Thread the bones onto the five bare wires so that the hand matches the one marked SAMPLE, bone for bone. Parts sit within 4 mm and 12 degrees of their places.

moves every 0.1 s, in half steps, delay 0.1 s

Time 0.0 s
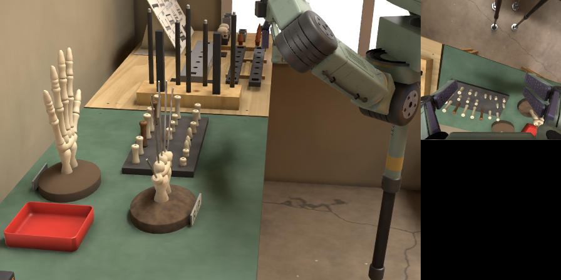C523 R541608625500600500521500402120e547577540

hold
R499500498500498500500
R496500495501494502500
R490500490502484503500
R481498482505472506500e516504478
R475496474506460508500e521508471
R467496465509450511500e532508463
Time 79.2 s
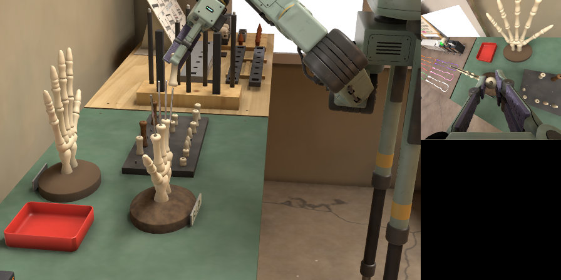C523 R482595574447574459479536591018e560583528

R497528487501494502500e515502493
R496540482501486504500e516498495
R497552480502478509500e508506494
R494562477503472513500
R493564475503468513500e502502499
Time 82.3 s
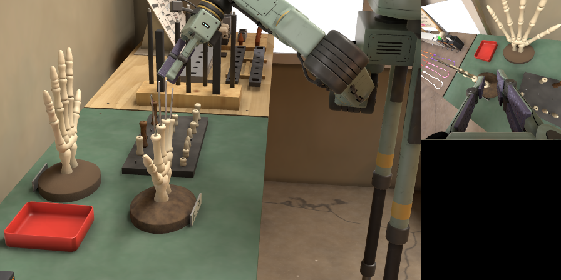C523 R478604576447574458473532591024e558583529

R448546579517522505500
R450558575519522505500
R452570568519524505500
R457578562519524505500
R464586554521524507500
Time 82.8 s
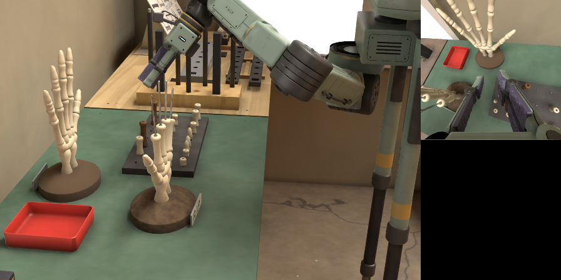C523 R464616597439576479490518598029e544591532

R470594546521524507500
R479596534517522505500
R486590521514518505500
R493578513511512504500
R498564507507508502500
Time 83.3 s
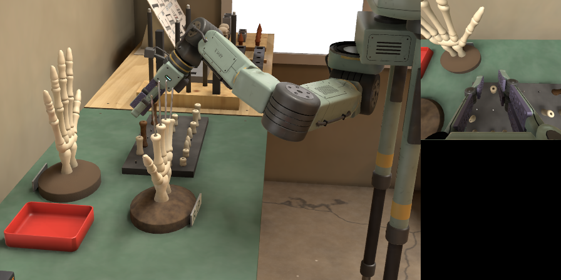C523 R457640608434575503509503600029e541611528

R500542503
R500520500503502500500
hold
hold
hold
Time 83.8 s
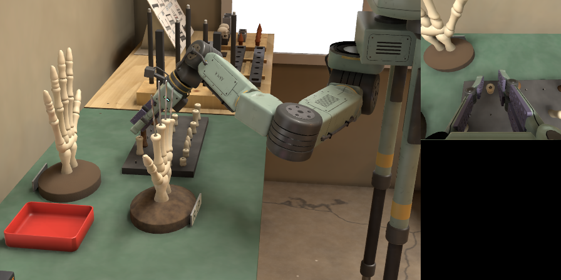C523 R456649609433574509512500599029e542619526

R502520499
R502542499
R502554499
R500550500
R500536500
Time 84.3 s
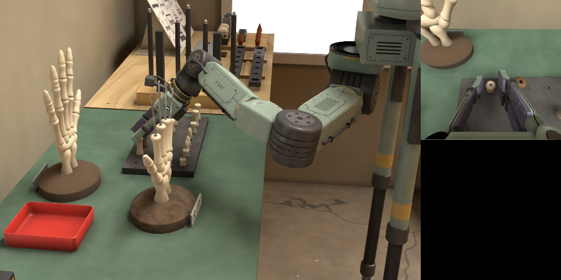C523 R456656608433574509512499599029e543623526

R500516500
R502506499499500498500
hold
R500500500
R501498502500500500481
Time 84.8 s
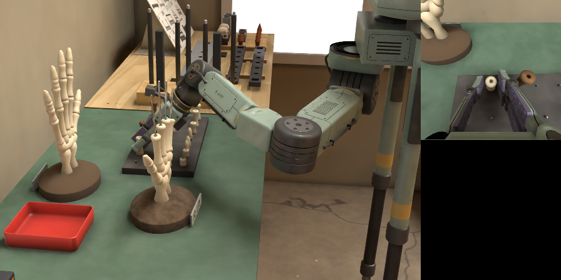C523 R457661608434574508512500599029e543626526

hold
R500500500
hold
hold
hold
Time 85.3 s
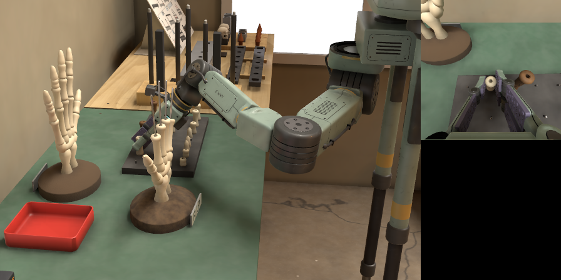C523 R457661608434574508513500599018e543626526

R500498500
R500486500
R500470500
R500450497
R499432496501504502500
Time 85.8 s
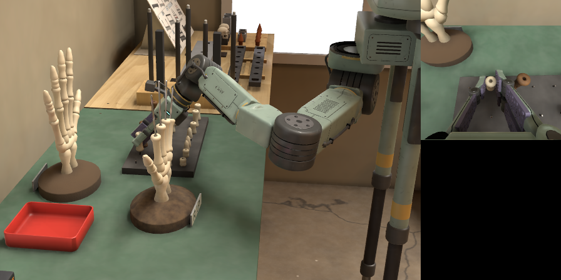C523 R457657608434574508512500599018e543624526

R501416489503510500500
R502404480504516502500
R503400472507520502500
R504404463507522502500
R506406452507522502500
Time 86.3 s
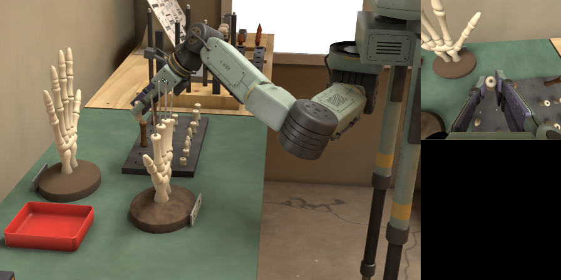C523 R457633604435573519525496597018e548616523

R507410444507524502500
R507418438507524502500
R508422433507524502500
R509428427507526502500
R511434423508526501500
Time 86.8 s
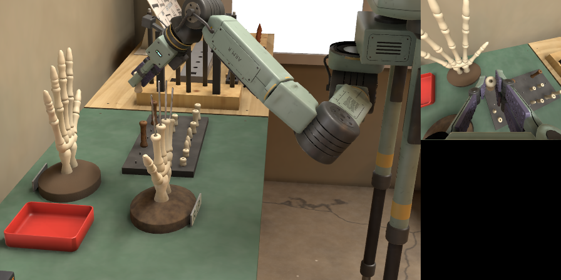C523 R460610587440570538546491588018e557616519

R511438417508526501500
R512440412507526502500
R512448412506524501500
R511454407506524501500
R513458403506524501500
